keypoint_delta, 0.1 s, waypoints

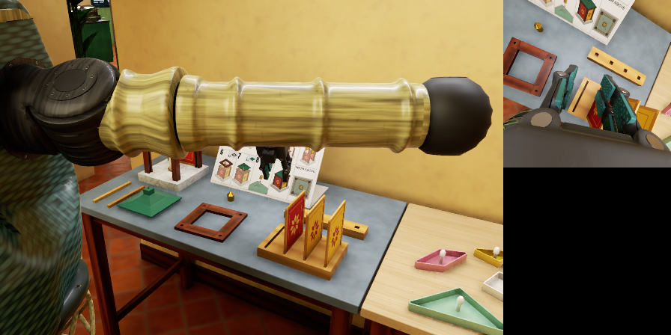R 75 489 1074, 15 88 45, 95 0 -31, 43. Base. Camera 718, 0 41 91, 100 0 0

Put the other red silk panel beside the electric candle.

R530507452522501500514499481 B500500500
